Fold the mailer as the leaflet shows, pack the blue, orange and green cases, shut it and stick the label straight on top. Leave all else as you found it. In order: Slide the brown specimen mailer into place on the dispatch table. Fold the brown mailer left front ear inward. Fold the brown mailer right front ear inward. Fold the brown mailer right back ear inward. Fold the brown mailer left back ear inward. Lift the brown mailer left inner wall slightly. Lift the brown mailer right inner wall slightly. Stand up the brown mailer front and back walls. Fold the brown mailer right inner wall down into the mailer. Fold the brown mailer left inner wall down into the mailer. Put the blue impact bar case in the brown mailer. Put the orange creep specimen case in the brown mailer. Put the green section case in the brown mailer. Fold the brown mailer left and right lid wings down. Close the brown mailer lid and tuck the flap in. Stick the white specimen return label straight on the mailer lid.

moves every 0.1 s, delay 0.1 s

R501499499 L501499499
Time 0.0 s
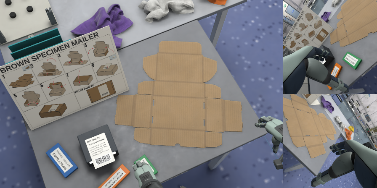C567 R598773328500600499458501591081t513490603i518589604m503590605r489590602e671706295 L500785298500600500542500409081t513510603i518411604m503411605r489410602e496715211

R501497499 L501497499
R501491499e499492501 L501491499e500492501
R501483499e499483501 L501483499e500483502
R501476499e499478501 L501476499e500478501
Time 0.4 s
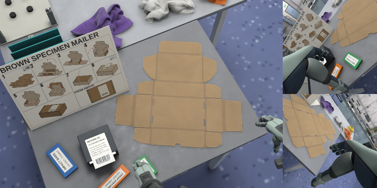C567 R598770328500600499458501591081t513490603i518589604m503590605r489590602e671705295 L500782298500600499542500409081t513510603i518411604m503411605r489410602e497714211

R501472499e500477499 L501472499e501476501
R501474499e499478499 L500474499e501477501
R501478499e499479500 L501477500e501478501
R501480500e499480501 L501479500e500480502
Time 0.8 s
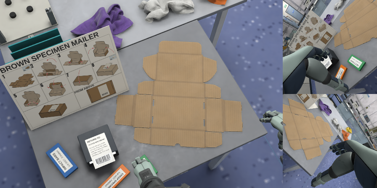C567 R598759328500600499458501591081t513490603i518589604m503590605r489590602e671695295 L500771298500600499542500409081t513510603i518411604m503411605r489410602e497704211

R500480500e499480501 L500480499e500480502
R500481499e499481502 L500481499e499480501
R501485499e498482503 L501484499e498482503
R501492499e499488503 L501491499e498489503
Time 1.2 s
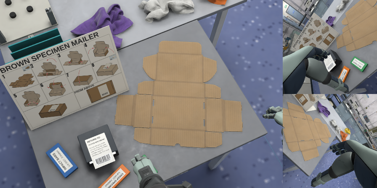C567 R597751328500600499458501591081t513490603i518589604m503590605r489590602e671686295 L500763298500600500542500409081t513510603i518411604m503411605r489410602e497695211

R501498499 L501498499
hold
hold
hold
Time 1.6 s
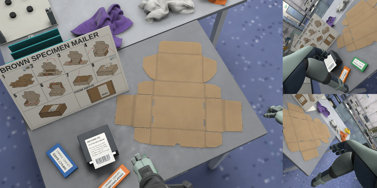C567 R598750328500600499458501591081t513490603i518589604m503590605r489590602e671683295 L500762298500600499542500409081t513510603i518411604m503411605r489410602e496693211

hold
B504502498
B514505494
B526510489
B536514485
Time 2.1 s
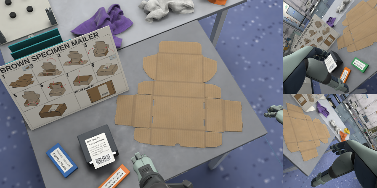C567 R598749329500600499459501591081t513490603i518589604m503590605r489590602e670683297 L500761300499600500541500409081t513510603i518411604m503411605r489410602e495692214

B544517481
B549518479
B551519478
B550518479
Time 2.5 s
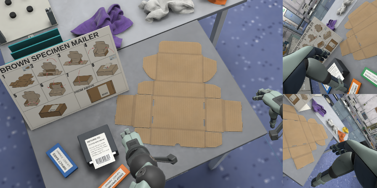C567 R589750344500600499464501593081t513490603i518589604m503590605r489590602e660683307 L490762320500600499536499407081t513510603i518411604m503411605r489410602e481693234

B546517480
B540515482
B530511486
B520507491
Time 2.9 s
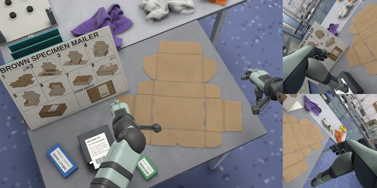C567 R582750361500600499469501595081t513490603i518589604m503590605r489590602e651683319 L482762343500600499530499405081t513510603i518411604m503411605r489410602e468692256

B509503497
hold
hold
hold
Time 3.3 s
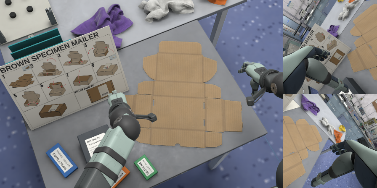C567 R581750365500600499471501596081t513490603i518589604m503590605r489590602e649683322 L481762348500600499529500404081t513510603i518411604m503411605r489410602e465692262

hold
hold
hold
hold
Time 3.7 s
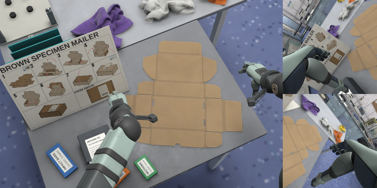C567 R581750365500600499471501596081t513490603i518589604m503590605r489590602e649683322 L481762348500600499529499404081t513510603i518411604m503411605r489410602e465692263

hold
hold
Li499500500m500510501r500506501
Li497500500m500537490r500528499
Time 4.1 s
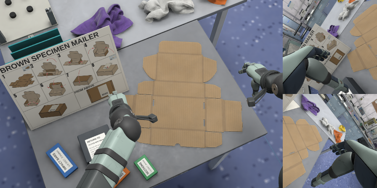C567 R581750365500600499471501596081t513490603i518589604m503590605r489590602e649683322 L481761348500600500529500404081t513510603i518411604m503411605r489410602e465692263

Li496500500m501550470r501552479
R501500499 Li496500500m502539461r502549457
Lm502519469r501529458
Lr500507475
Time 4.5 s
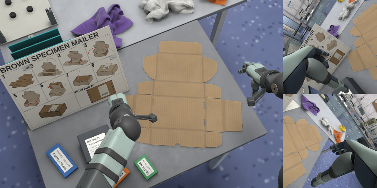C567 R581750365500600499471501596081t513490603i518589604m503590605r489590602e649683322 L481762348500600499529500404063t513510603i514411604m504459580r491459584e465692263

Lm500502494r501501492
Lm500500496r500500495
Lm500500497
Ri498500500m500490501r500495501 Lr500499497
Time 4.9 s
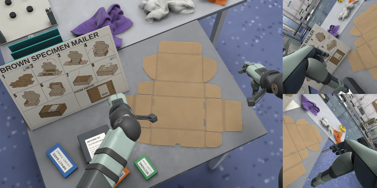C567 R581750365500600499471501596081t513490603i518589604m503590605r489590602e649683322 L481762348500600499529500404060t513511603i513412604m505464564r491467558e465692263

Ri497500500m500463490r500472498
Ri496500500m501450470r501448478
Rm502461461r502452460
Ri498500500m502481469r501472457
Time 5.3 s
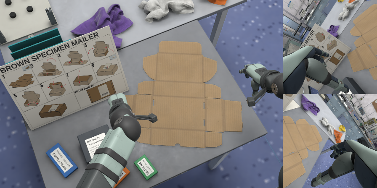C567 R581750365500600499471501596070t513490603i515589604m503555597r490562600e649683322 L481762348500600499529500404060t513511603i513412604m505463563r491466555e465692263

hold
Rm500498494r501499489
Rm500500496r500500496
R495508502501496501500t500503501i500497501m500500497r500500498 L505505503501505499500t500497501i500503501
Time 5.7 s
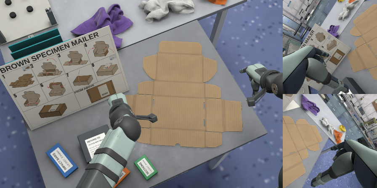C567 R581750365500600499471501596061t513489603i513589604m505537566r491534558e649683322 L481762348500600499529500404060t513511603i513412604m505463563r491466555e465692263

R484525508502487503500t500506501i500494501 L514516509503516498500t500494501i500507500
R476539512504480504500t500509500i499491499 L521524515504525497500t500491500i500510496
R473544514504478505500t500510495i500490494 L523527517504528497500t500490495i500510491
R473544513504478505500t500511490i500490490 L524526516505528497500t500489489i500509487
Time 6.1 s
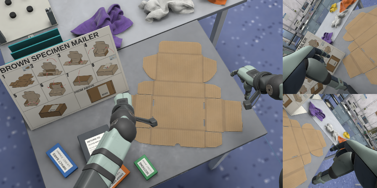C567 R573762369496600502452496587049t513497604i513581604m505537563r491534556e649692332 L487769353503600503503503400048t513503604i513422603m505464563r491466555e461699266

R474544512505478506500t500511487i500490488 L525526514505528497500t500489487i500509490
R475543511505478506500t500510490i500490491 L524525512505528497500t500490490i500509494
R475544511504477505500t500508495i500494497e497543524 L524526512505528497500t500492495i500504498
R475544512504478505500t500504499i500497499m500500499r500500499 L523526512505528496500t500496498i500503499
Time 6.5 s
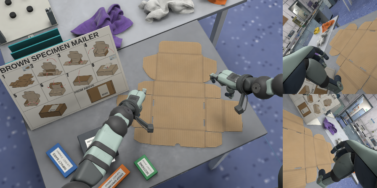C567 R563778374488599505429488570031t513509593i513569593m505537563r491534556e648704340 L497779358509599506467509406031t513491592i513432592m505463563r491466555e459706271

R474545512505478506500t500502499r501500500 L524527512505528496500t500496499i500502500
R476545509505477506500t500502499i500497499r501500500 L523526511505528497500i500504499m500500499
R479546504505477506500t500508498i501491497m500500498r500500499 L522525510505528497500t500501500i500501500m500500499
R482548500504477506500t500501500i500499500m500500501r499500500 L521526509504528496500t500499500i500502500
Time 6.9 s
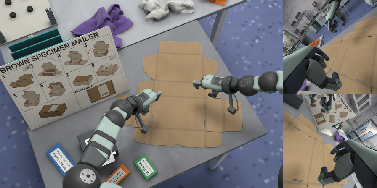C567 R552798379479598506412478542025t513513591i513565592m505537562r492534555e643721348 L507791364517598507433517428023t513486590i513436591m505463563r491466555e461714284

R486549498504478505500t501503499i501496499m499500500 L519528506504527496500t501495499i501506499m500500498r500500498
R490541496504482504500t500498500i499504501m500500501r500500501 L517532502505527497500t500499500i500499500m500500501r501500500
R496520497502491503500 L513533498505527497500m500500501
R500504498501497501500t500498501 L510533495504527497500r500500501
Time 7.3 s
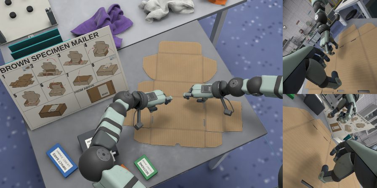C567 R545819379470595503405470511020t513517590i514562591m505537562r491534555e633738352 L516806367526597504409526467019t513483590i514439591m505464562r492466555e470728300

Re501504500 L509533493504528497500e513523516
L507528494504523497500e522537519
L504515497
L502504498500503500500
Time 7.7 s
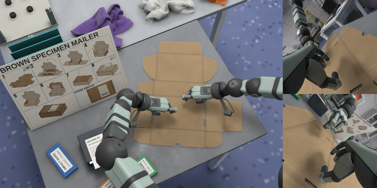C567 R545819379469595504405469509022t513515591i513564591m505537562r492534556e634739352 L519818365531595500405531500023t513485590i514436591m505463562r492466555e477740307

hold
hold
R500499499
hold
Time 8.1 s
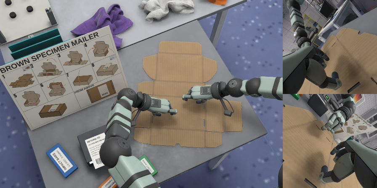C567 R545819378469595503405469509023t513515591i513564591m505537562r492534556e634739352 L520819364531595499405531503023t513485590i514436591m505463562r492466555e478741307

L500498499
hold
hold
hold
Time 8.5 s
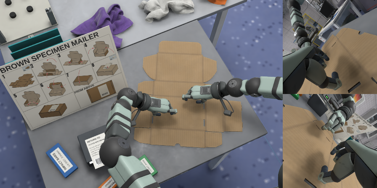C567 R545819379469595503405469509023t513515591i513564591m505537562r492534556e634739352 L520819364531595499405531503023t513485590i514436591m505463562r492466555e478740307

R500504498 L500508498
R499509497 L499515497
R499512497500501500500 L499516497
R500511499 L500511498
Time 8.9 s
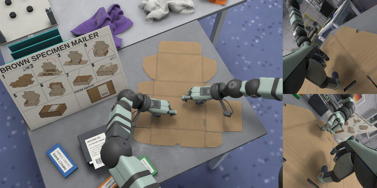C567 R545821378469595503405469509023t513515591i513564591m505537562r492534556e633740352 L519822364531595499405531503023t513485590i514436591m505463562r492466555e479743308

R502507500500499500500 L502506498500499500500
R503507501500496500500 L505505497500497500500
R505507503499493500500t500499500 L509505497499494499500
R507507505499491500500 L512505496499492499500
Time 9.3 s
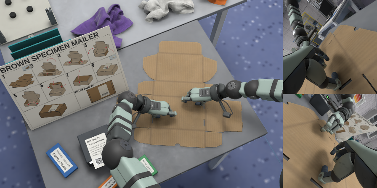C567 R544822378469595503405469508022t514516590i513564591m505537562r492534556e632741352 L520823364530596501404530501023t512485590i514436591m505463562r492466555e479744308

R508506506500490500500 L515505494499490499500t502500501
R509506506500489501500 L516505493499488498500
R509506506500488501500t498498500 L516505493499488498500t503500501
R509506506500488501500 L516505494499488498500t504500501
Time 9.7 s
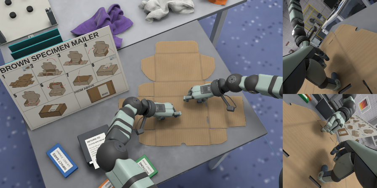C567 R547822380470595499405470494022t515516590i513564591m505537562r492534556e630741353 L524823363529595505405530488023t511485590i514436591m505463562r492466555e475740305

R507506505499489501500 L515506494499489499500
R507506504499490501500 L514506495500491499500
R505506502499493501500t498498501 L510506495500494498500t505500501
R504504501500496501500 L507504496499496498500
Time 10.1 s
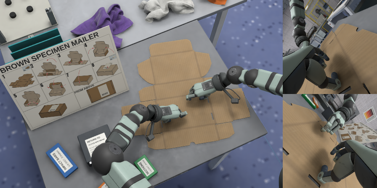C567 R549822382470595494407470478022t515515590i513564591m505537562r492534556e626744353 L530823361528595510409530473023t512485590i514436591m505463562r492466555e472738303

R503496500500498501500t497498501 L505497496
R504488497 L501489494499499499500
R507485479 L489486483499499501500
R511487458t501501500e525479499 L477488468499499504500t498500500e479481477
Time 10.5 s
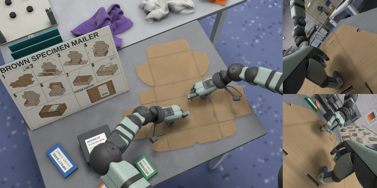C567 R550821383471595493408470476024t512514591i513564591m505537562r492534556e628742353 L531822360529595509409530470023t516485591i514436591m505463562r492466555e471736302

R513493448e527483497 L471494460499500505500e478484473
R513499447e524490496 L469500459498500506500t497500499
R513503448 L468503461498500506500
R513503452 L471504465498501505500
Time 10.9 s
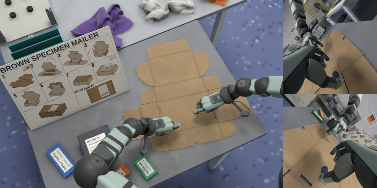C567 R555817363470595493408469476023t513515591i513564591m505537562r492534556e639733351 L519819346521597508408523468023t514485591i514436591m505463562r492466555e462728291

R508500470 L483502478498501503500
R503500488 L494500491
L500500499500500501500
hold
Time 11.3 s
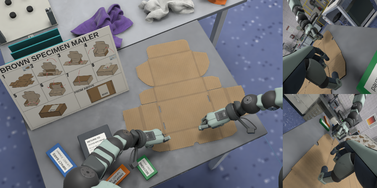C567 R558818350470595493408469476023t513515591i513564591m505537562r492534556e644732350 L511820336517598506407518469023t513485590i514436591m505463562r492466555e458725284

hold
hold
hold
R501499499 L500499499
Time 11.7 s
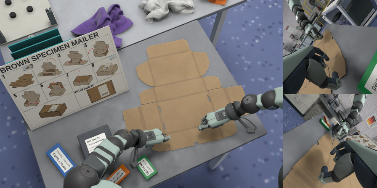C567 R558818350470595493408469476023t513515591i513564591m505537562r492534556e644732350 L511820336516599506407517469023t513485590i514436591m505463562r492466555e458725284

R501499499
hold
hold
R495506496500504500500 L494508503500504500500
R490512493500507500500 L489515507500507500500
